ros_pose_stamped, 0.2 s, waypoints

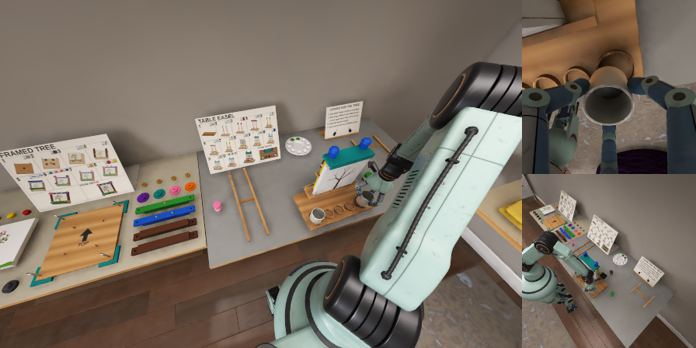R 276 -383 881, -2 2 -100, -68 -73 0, 50, tips 0 -33 147, 29 15 146, -29 17 146. Base. Head -17 53. Camera 40 188 1562, 58 -18 -79, -30 -96 0
pose: {position: {x: 0.2756, y: -0.3833, z: 0.8806}, orientation: {x: -0.931, y: 0.364, z: 0.015, w: 0.006}}
gripper: {position: 0.0501}
thumb: {thumb_x: 0.0000, thumb_y: -0.0330, thumb_z: 0.1466}
index: {index_x: 0.0289, index_y: 0.0153, index_z: 0.1463}
middle: {middle_x: -0.0288, middle_y: 0.0168, middle_z: 0.1462}
base: {forward: 0.0000, left: 0.0000, turn_left: 0.000}
head: {pan: -0.300, tilt: 0.918}

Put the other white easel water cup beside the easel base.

pose: {position: {x: 0.2757, y: -0.3834, z: 0.8716}, orientation: {x: -0.931, y: 0.364, z: 0.010, w: 0.002}}
gripper: {position: 0.0352}
thumb: {thumb_x: 0.0000, thumb_y: -0.0237, thumb_z: 0.1438}
index: {index_x: 0.0191, index_y: 0.0100, index_z: 0.1433}
middle: {middle_x: -0.0169, middle_y: 0.0097, middle_z: 0.1418}
base: {forward: 0.0001, left: -0.0001, turn_left: 0.000}
head: {pan: -0.299, tilt: 0.918}
